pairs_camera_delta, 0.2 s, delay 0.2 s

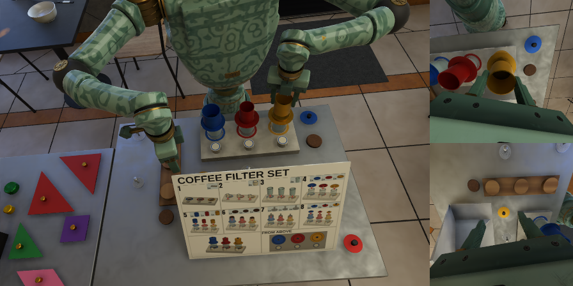R -116 37 737, 9 51 85, -24 -82 52, 72. L 216 -133 837, 9 51 86, 96 19 -21, 53. Base. Camera 838, -9 -51 -85

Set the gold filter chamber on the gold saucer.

R: position x=+0 y=+0 z=+0 rotation rx=+0.0 ry=+0.0 rz=-0.2 | L: position x=+1 y=+8 z=+14 rotation rx=-0.1 ry=+0.0 rz=+0.0 grip=-6 | base forward=+0 left=+0 turn_left=+0.0
